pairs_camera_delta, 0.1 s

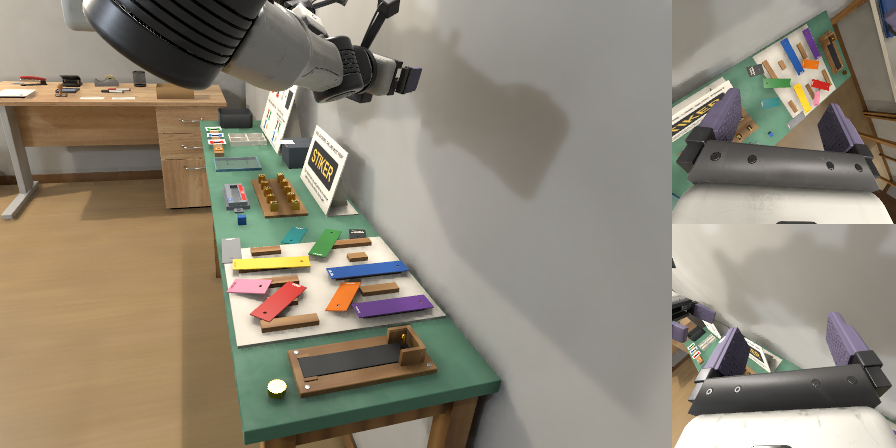R 86 -263 770, 52 -28 80, 82 43 -38, 94. L -35 -362 987, 41 90 -13, -43 6 -90, 94. Base. Camera 465, 6 -90 -42

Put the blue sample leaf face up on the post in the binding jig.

R: position x=+16 y=+37 z=+8 rotation rx=-0.8 ry=+9.9 rz=+11.4 | L: position x=+0 y=+0 z=+0 | base forward=+0 left=+0 turn_left=+0.0
